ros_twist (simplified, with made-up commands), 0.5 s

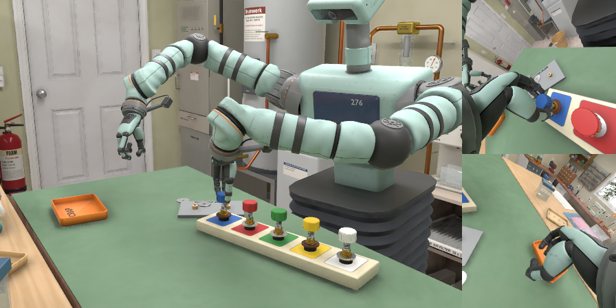R 529 -352 981, -5 17 -98, 96 29 0, 14, tips 15 20 90, 14 58 91, 5 36 63. L 498 -73 944, 0 0 -100, 53 85 0, 33, tips 13 -17 105, 20 -63 106, 5 -62 105. Base. Camera 1191 576 1263, -72 -65 -23, -67 74 0

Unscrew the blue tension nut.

right_twist: {linear: {x: 0.000, y: -0.001, z: 0.000}, angular: {x: 0.00, y: 0.00, z: 0.00}}
right_gripper: {position: 0.014}
right_thumb: {thumb_x: 0.000, thumb_y: 0.000, thumb_z: 0.000}
right_index: {index_x: 0.000, index_y: 0.000, index_z: 0.000}
right_middle: {middle_x: 0.000, middle_y: 0.000, middle_z: 0.000}
left_twist: {linear: {x: 0.001, y: -0.002, z: 0.001}, angular: {x: -0.01, y: 0.01, z: -1.10}}
left_gripper: {position: 0.010}
left_thumb: {thumb_x: -0.001, thumb_y: -0.014, thumb_z: 0.000}
left_index: {index_x: 0.000, index_y: 0.021, index_z: 0.000}
left_middle: {middle_x: 0.000, middle_y: 0.014, middle_z: -0.002}
cmd_vel: {linear: {x: 0.000, y: 0.000}, angular: {z: 0.000}}
